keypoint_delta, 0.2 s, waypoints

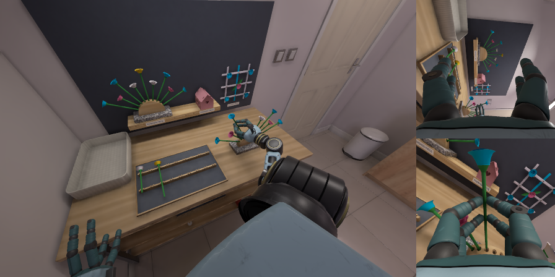R 158 452 583, -55 10 83, 69 -50 52, 3, tips 19 -11 131, 19 8 131, -19 9 131, -19 -10 131. L -302 454 101, -34 -6 94, -4 -100 -8, 112, tips 19 66 131, 19 -66 131, -19 -66 131, -19 66 131. Base. Head -47 43. Camera 652, 0 69 73, 100 0 0

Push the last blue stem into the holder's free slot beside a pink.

R511521505503497502497502497t500501499i500497499m500497499r500502499 L500500500 B500500500 E500500
